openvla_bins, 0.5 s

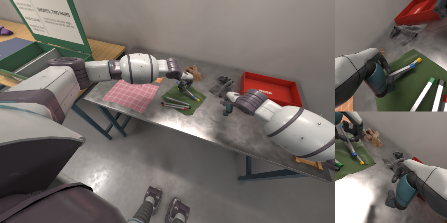R 346 -16 725, 0 54 84, 29 -81 51, 15, tips 24 33 134, 26 83 135, 9 54 93. L 124 -159 850, 1 55 84, -74 56 -36, 1, tips 24 -42 133, 27 -70 135, 9 -56 79. Base. Head 24 57. Camera 670, 0 -54 -84

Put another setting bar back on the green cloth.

128 128 128 128 128 128 33 128 128 128 128 128 128 128 128 128 139 148 116 128 116 110 0 128 128 128 128 128 128 128 128 128 128 128 128 128 128
